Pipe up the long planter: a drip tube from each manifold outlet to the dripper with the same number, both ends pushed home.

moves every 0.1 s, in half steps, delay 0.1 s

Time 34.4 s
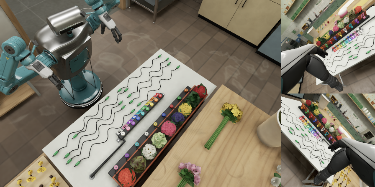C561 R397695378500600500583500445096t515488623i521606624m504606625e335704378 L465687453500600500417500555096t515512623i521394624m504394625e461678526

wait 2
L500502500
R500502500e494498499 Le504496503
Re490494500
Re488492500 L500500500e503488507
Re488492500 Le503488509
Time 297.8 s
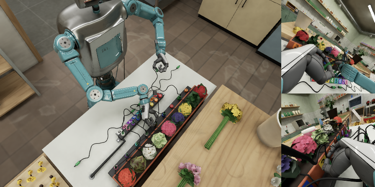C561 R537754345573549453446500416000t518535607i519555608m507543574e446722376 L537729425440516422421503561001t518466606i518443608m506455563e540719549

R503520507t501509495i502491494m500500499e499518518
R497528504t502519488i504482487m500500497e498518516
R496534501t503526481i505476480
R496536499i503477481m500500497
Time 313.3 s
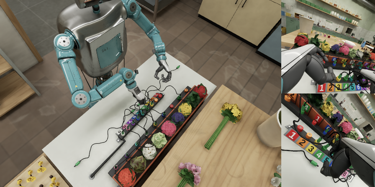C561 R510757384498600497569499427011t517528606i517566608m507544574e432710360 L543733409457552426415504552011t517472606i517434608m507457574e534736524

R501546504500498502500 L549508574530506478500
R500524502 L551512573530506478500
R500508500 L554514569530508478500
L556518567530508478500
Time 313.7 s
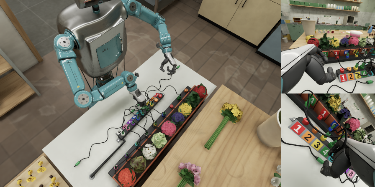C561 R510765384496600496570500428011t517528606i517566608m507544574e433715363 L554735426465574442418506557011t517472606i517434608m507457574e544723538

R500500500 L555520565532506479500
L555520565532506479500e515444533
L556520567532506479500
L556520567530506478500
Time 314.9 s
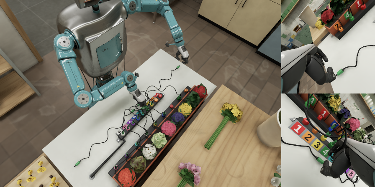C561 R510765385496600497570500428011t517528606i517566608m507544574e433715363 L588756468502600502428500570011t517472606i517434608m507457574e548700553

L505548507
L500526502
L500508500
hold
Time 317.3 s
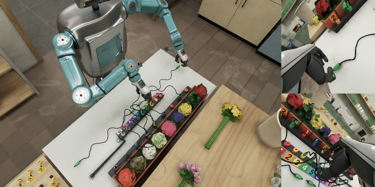C561 R516729377503599490569491429047t515504623i515589624m507544574e438698358 L589765469503600503429500570011t517472606i517434608m507457574e547704553

R523438469491500491500
R521442469491500493500
R520448475493500493500
R515460480495500493500
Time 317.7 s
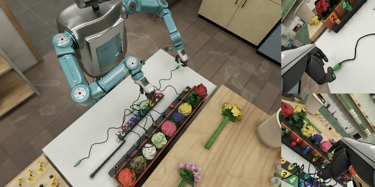C561 R521716370509598484569483429047t515504623i515589624m507544574e440691357 L589765469503600503429500570011t517472606i517434608m507457574e547704553

R508476489
hold
hold
hold
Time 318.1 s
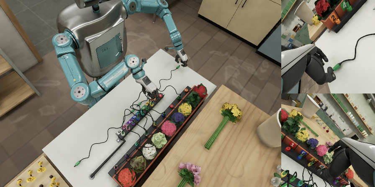C561 R523710367512598482568479430047t515504623i515589624m507544574e440689357 L589765469503600503429500570011t517472606i517434608m507457574e547704553

R488506514504500503500t500503496i500495492e498496498
R473512532505500507500t500509488i501489483
R456520552508500511500t501511484i502490484
R443526568512500514500t501511487i501491491e500502500
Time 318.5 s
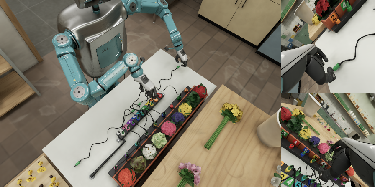C561 R519712372509598485569483429036t515511616i515579613m507544574e440689356 L589765469503600503429500570011t517472606i517434608m507457574e547704553

R438534573514500514500t501510493i501490498e497482495
R436544571514500514500t501510498i501489500e495470493
R442564564510500512500t501510499i501495500e495474495
R452582551507500509500t500503500i500500499e498482498
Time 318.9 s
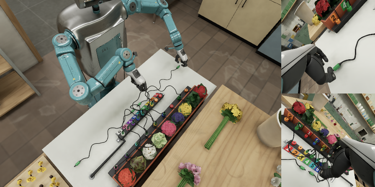C561 R506720388499600494570496429017t517523607i517568608m507544574e440687356 L589765469503600503429500570011t517472606i517434608m507457574e547704553

R462594539t500502498i501495497m500500499e500502500
R467602529t499494500i500498500m499500500e499534504
R472606526t501500500e497556508
R474606524t500505499i500497500e496562512
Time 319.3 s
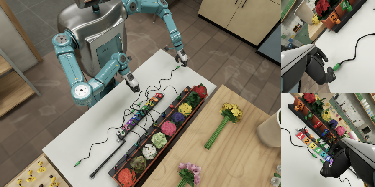C561 R498741396496600496570499429015t517524606i518565607m506544574e439688356 L589765469503600503429500570011t517472606i517434608m507457574e547704553

R486600514t502517495i503487494m500500497e494556511
R500590500t500502500i500500501m500500501e492546511
R523564479i499504502e493524505
R542536462m500500502e494514501
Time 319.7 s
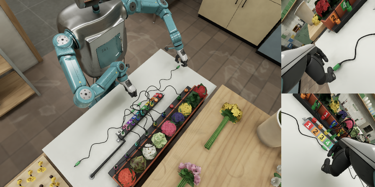C561 R496761397496600496570500429004t518533604i519560606m506543573e438699358 L589765469503600503429500570011t517472606i517434608m507457574e547704553

R550516453
R550506453t500499501
R545500458
R537500467
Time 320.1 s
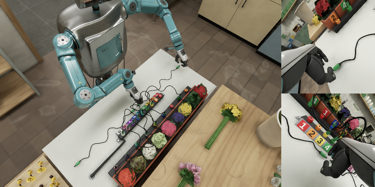C561 R506765388496600496570500429011t517528606i518565608m506543574e438701358 L589765469503600503429500570011t517472606i517434608m507457574e547704553

R521500481
R507500493
hold
hold
R498508500497498495500 L493512495502498498500
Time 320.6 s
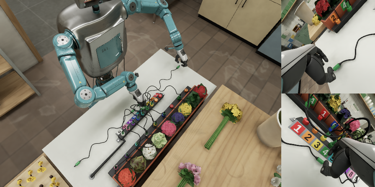C561 R510765384496600496570500429011t517528607i518565608m506543574e439700359 L589765469503600503429500570011t517472606i517434608m507457574e547704553

R498516500493496493500 L487526492502496498500
R498526502491494491500 L485536492500496500500
R497530504490494488500 L491538495500496500500
R495526503493496491500 L494532497
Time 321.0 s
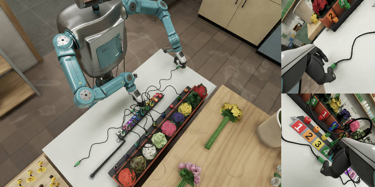C561 R510768384501600492572494431011t517528607i518565608m506543574e438702359 L587769468504600504427500569011t517472606i517434608m507457574e546707551

R493520505497498495500e497508504 L498522500
R491512507 L498512500
R490506511502500502500 L500504500
R491506507507500507500
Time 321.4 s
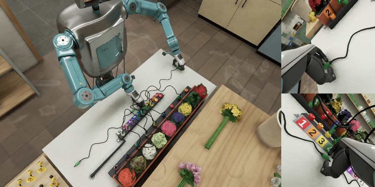C561 R509772385506599488573488432011t517528607i518565608m506543574e437705360 L586774467504600504427500568011t517472606i517434608m507457574e545710550

R495508503511500510500
R498508502510500512500
R500506502508500511500
R500504502
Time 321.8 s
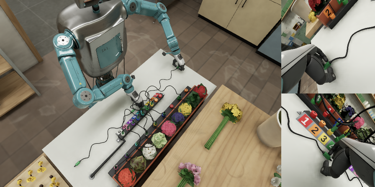C561 R507774386499600494573497432011t517528607i518565608m506543574e437705360 L586774467504600504427500568011t517472606i517434607m507457574e545710550

hold
hold
hold
Rt500505500i500495500 Lt500495500i500505500
hold
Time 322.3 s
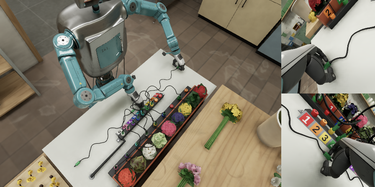C561 R507774387496600496573500432011t517528607i518565608m506543574e437705360 L586774468504600504427500568011t517472606i517434607m507457574e545710550

hold
Ri501495500 Li500505500
Rt500501500i500495500 Li500505500
Rt500498500i500499500 Lt500501500i500501500
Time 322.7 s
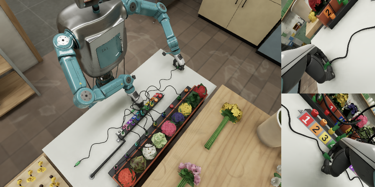C561 R507774387496600496573500432004t517533607i518561608m506543574e437705360 L586774468504600504427500568004t517467606i518439608m507457574e545710550

Rt501504497i501495497m500500499 Lt501497497i501504497m500500499
Rt501511493i502490493m500500497 Lt501490494i502510493m500500497
Rt502516491i503486491 Lt502485492i503514491
Rt502513493m500500497 Li503512493m500500497
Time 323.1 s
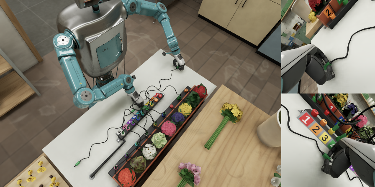C561 R507774387496600496573500432002t518534605i518558607m506543573e437705360 L586774468504600504427500568002t518466605i518442606m507457573e545710550

Rt502515493i503485492m500500497 Lt502485493i503514493m500500497
Rm500500497 Lm500500497
R500494500t502515492m500500497 L500496500m500500497
R500486500i503485491m500500497 L500488500m500500497
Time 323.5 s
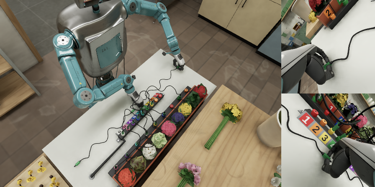C561 R507774387497600496573500432001t518534606i519558607m506543569e437705360 L586774467504600504427500568001t517465605i519442607m507456569e545710550

R502476500 L500478500
R502470500m500500497 L500470500t502485491i503515491m500500497
R500470500e503480492 L500470500
R500474500 L500472500
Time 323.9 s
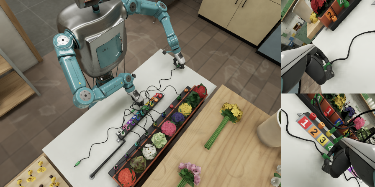C561 R507770387497600496573500432001t518534606i518557608m506543566e437703359 L586770467504600504427500568001t518465606i518442608m507456566e546708551

R500480500m500501498 L500480500m500499498
R500490500 L500490500
hold
L500500500
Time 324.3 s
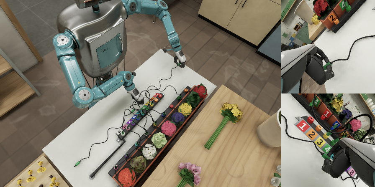C561 R507766387496600496573500432001t518534606i518557608m506544563e437700358 L586766468504600504427500568001t518465606i519443608m507456563e546706552

hold
R500488500502500498500 L501490496498498500500
R500468498507500495500 L501472492494494501500
R503448494512500488500 L504448484486490500500
R505432495519500481500 L506428475480486501500
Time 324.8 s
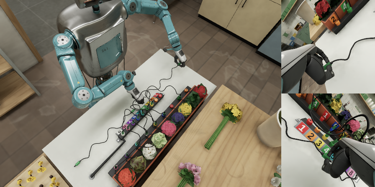C561 R507762387498600498573500432001t518534606i518557608m506544563e436699357 L586763467503600502425501566001t518465606i519443608m507455563e546706552

R507432493524502475500e447474476 L505422466476482500500e508486499
R507444491527502472500e443482479 L506430462471478502500
R507458491529500472500e438494484 L506442462469476501500
R507468491529500472500e439504489 L506454462469476501500
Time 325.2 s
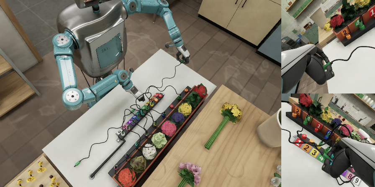C561 R510749386515598514573499431001t518534606i518557608m506544563e425694352 L588748460504599485417511555001t518465606i519443608m507455563e548703552

R509472493527500470500e442508493 L506464462469476501500
R509478493527500470500 L506472460469476501500
R507480491527500472500 L508476461469478501500
R507484491529502472500t502517490i504484490m500501500 L506482460469478501500
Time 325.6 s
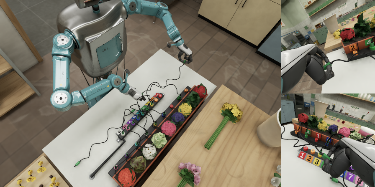C561 R512742385535588533572497431001t518534606i518557608m506544563e413696351 L589739450507593464409521536001t517465606i519443608m507455563e547708548

R509486491529502472500 L506486462470476499500
R509490493527500470500 L504490462471476502500
R509490493527500470500 L504492460469476501500
R509492493529500472500 L506492460469476501500t503485492i502515490
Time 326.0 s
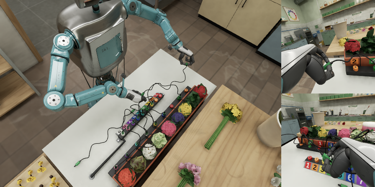C561 R515738384552570549571496430002t518534606i518557608m506545563e404700352 L591735442514583446404525514001t517465606i519443608m507455563e545718541

R509492493529502472500 L506494460470476499500
R511494494527502470500 L504494458470476499500
R511496496527500470500 L504494458469476501500
R511496496529500472500 L504494460469478501500
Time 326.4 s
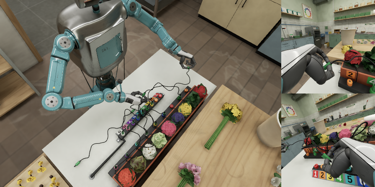C561 R517736383565546561570496429002t518534606i518557608m506545563e399708355 L592733432524569432404525492001t518465606i520443608m507455563e540730531

R511496494529502472500 L504494460472478500500
R513498496527502470500 L504496458471476502500e469534437
R513500496527500470500 L503494456469476501500e468528434
R513500496529500472500 L504494458470476499500e466524432
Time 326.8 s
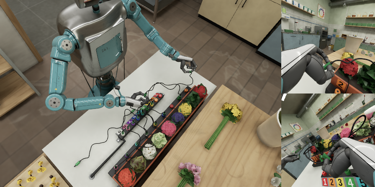C561 R520734382572518567569496428002t518534606i518557608m506545563e397721363 L594731423535554424406519470001t518465606i520443608m507455563e533738517

R509500495522502477500 L504494458470476499500
L504500458469476501500
L504508458469476501500e470508435
L504522458471478502500e482498445
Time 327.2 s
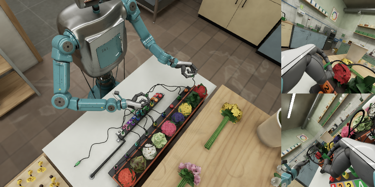C561 R522733382573497568568496427002t518534606i518557608m506545563e399730370 L595730414549536421413510451001t518465606i520443608m507455563e525743502

L503540466478482501500e486498461
L501556480486490500500e485502479
L499566492492496501500e485506494
L500568498e488506500
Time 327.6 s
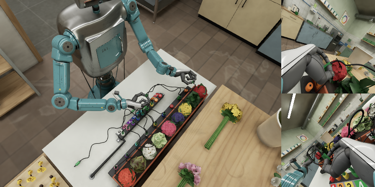C561 R522733381573497568568496427002t518534606i518557608m506545563e399730370 L596737407559524423420500440001t518465606i520443608m507455563e521743494

L500564502500498500500e492504501
L500556502
L500538500
L500518500
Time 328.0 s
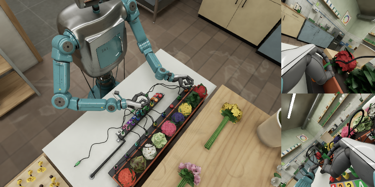C561 R522733382573497568568496427002t518534606i518557608m506545563e399730370 L596751407560523423421499438001t518465606i520443608m507455563e519744494

hold
hold
hold
L500508502
L498514502
